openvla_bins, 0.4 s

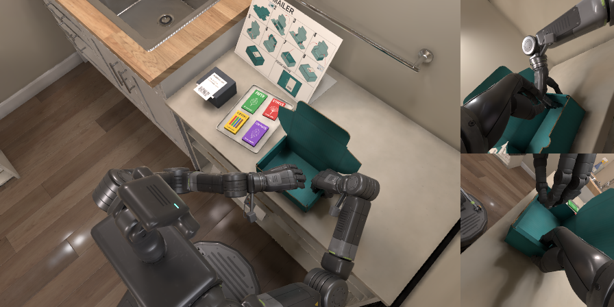R 312 138 1214, 12 47 87, -72 -56 40, 3, tips 16 41 123, 21 60 125, 4 60 123, -12 61 120, -28 60 109. L 216 103 1136, 61 16 78, -77 33 54, 6, tips 15 -36 125, 21 -58 126, 4 -55 126, -13 -55 122, -28 -59 110. Base. Camera 1979, -9 -45 -89

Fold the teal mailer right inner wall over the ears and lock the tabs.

125 132 127 129 129 133 1 128 128 128 128 128 128 128 128 128 128 128 128 128 128 128 157 153 122 115 158 73 0 128 121 127 128 133 128 128 131 128 128 129 128 128 131 127 128 128 128
